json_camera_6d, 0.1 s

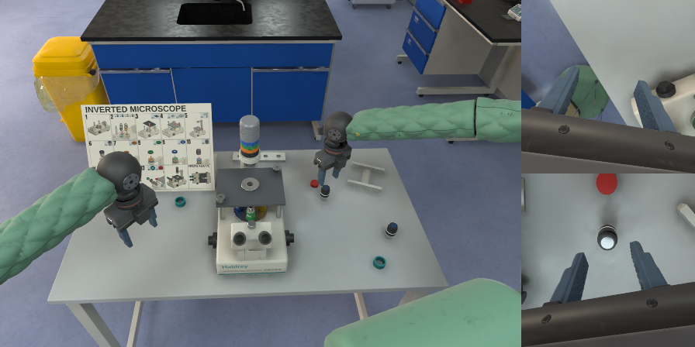R 221 14 1186, -2 71 71, 84 -38 40, 52. L -298 145 903, -2 71 71, 61 -55 57, 67. Camera 950, 2 -71 -71
{"right": {"position": [0.221, 0.014, 1.186], "rotation": [-0.545, -0.598, 0.588, 0.838, -0.376, 0.395], "gripper": 0.052}, "left": {"position": [-0.298, 0.145, 0.903], "rotation": [-0.795, -0.442, 0.416, 0.606, -0.554, 0.571], "gripper": 0.067}}

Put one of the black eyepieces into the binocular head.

{"right": {"position": [0.221, 0.016, 1.188], "rotation": [-0.545, -0.597, 0.588, 0.838, -0.376, 0.395], "gripper": 0.052}, "left": {"position": [-0.298, 0.145, 0.903], "rotation": [-0.795, -0.441, 0.416, 0.606, -0.554, 0.571], "gripper": 0.067}}
